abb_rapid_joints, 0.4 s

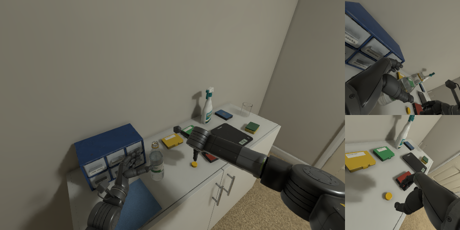R joints 74 11 -84 71 -144 80 -88, 607 -28 98, 6 9 -99, 90 -44 1, 46, tips 15 16 124, 24 77 126, 6 77 125, -10 40 66, -22 39 60. L joints -10 9 -2 118 3 -17 97, 483 198 160, 75 -66 1, -66 -75 3, 89, tips 15 5 125, 21 -99 125, 4 -99 125, -12 -100 122, -27 -98 106. Torso joints 343. Camera 86 15 637, 84 13 -53, 16 -99 0
T_ROB_R: MoveAbsJ [73.8,10.6,-84.2,70.7,-144.3,80.4,-87.8], vmax, fine, tool0;
T_ROB_R: g_MoveTo 45.7;
T_ROB_R: Set_thumb [15.1,16.2,124.3];
T_ROB_R: Set_index [23.8,76.8,125.6];
T_ROB_R: Set_middle [6.0,77.1,125.4];
T_ROB_R: Set_ring [-10.0,40.1,66.2];
T_ROB_R: Set_little [-21.5,39.3,59.6];
T_ROB_L: MoveAbsJ [-10.1,9.3,-1.8,117.6,3.2,-16.9,97.4], vmax, fine, tool0;
T_ROB_L: g_MoveTo 89.3;
T_ROB_L: Set_thumb [15.1,5.1,124.7];
T_ROB_L: Set_index [21.1,-99.3,125.2];
T_ROB_L: Set_middle [4.1,-99.2,125.3];
T_ROB_L: Set_ring [-12.5,-100.0,121.6];
T_ROB_L: Set_little [-27.2,-98.2,105.5];
Set_torso [343.0];

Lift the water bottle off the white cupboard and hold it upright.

T_ROB_R: MoveAbsJ [72.7,1.9,-87.2,55.4,-143.7,76.9,-93.4], vmax, fine, tool0;
T_ROB_R: Set_thumb [15.2,16.1,124.3];
T_ROB_R: Set_index [23.8,76.9,125.7];
T_ROB_R: Set_middle [5.9,77.3,125.4];
T_ROB_R: Set_ring [-10.0,40.2,66.2];
T_ROB_R: Set_little [-21.3,39.3,59.6];
T_ROB_L: MoveAbsJ [-9.5,5.5,-1.9,111.4,0.3,-11.1,94.9], vmax, fine, tool0;
T_ROB_L: Set_thumb [15.2,5.3,124.6];
T_ROB_L: Set_index [21.0,-99.1,125.0];
T_ROB_L: Set_middle [4.0,-99.8,125.2];
T_ROB_L: Set_ring [-12.5,-99.8,121.6];
T_ROB_L: Set_little [-27.6,-100.0,105.1];
